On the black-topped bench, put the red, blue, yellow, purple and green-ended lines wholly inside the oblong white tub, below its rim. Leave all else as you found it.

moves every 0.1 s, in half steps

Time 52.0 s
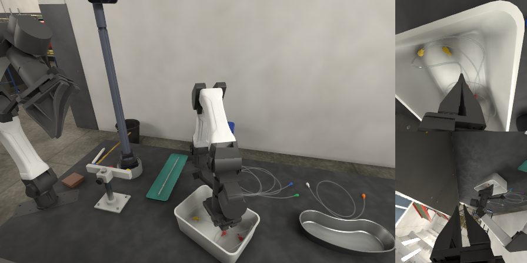C529 R423561347558568455505552585012 L513645363499600501590500544000

L573434472499416497500
L589410475501390498500
L594400484504372500500
L591402490507366503500
L583414488503368508500
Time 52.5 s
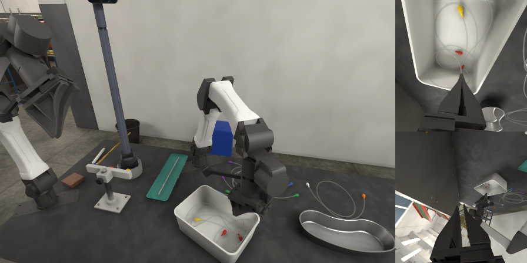C529 R423561347558568455505552585012 L530629355502600492553505584000

L578432484497374507500
L573448477491384509500
L568460468488400507500
L560474466489424506500
L548488469491450505500
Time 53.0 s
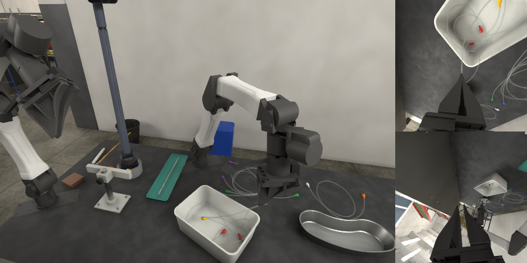C529 R423561347558568455505552585012 L545616351507599486494515599000

L526510486500490504500
L504530502510528502500
L477550520519564502500
L454564536525594503500
L426576545529610505500
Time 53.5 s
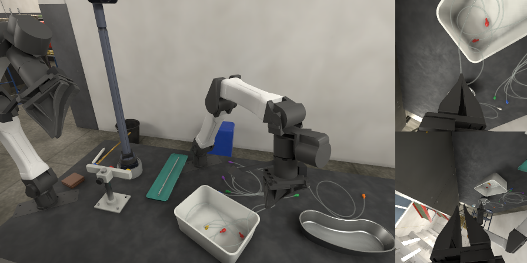C529 R423561347558568455505552585012 L547618350507599486503513599000

L398592554534620507500
L380606554531620505500
L378608549519616502500
L391600539507602499500
L408580526495588497500
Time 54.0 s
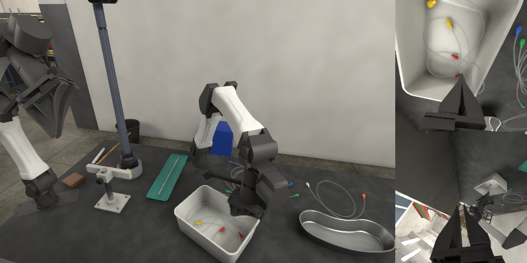C529 R423561347558568455505552585012 L524638361497600507563497578000

L436548505485568495500
L459524488478550494500
L481508480478532494500
hold
hold
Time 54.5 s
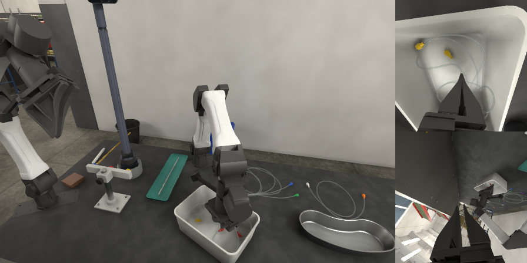C529 R423561347558568455505552585012 L514646364498600505583499556000

hold
hold
hold
hold
hold
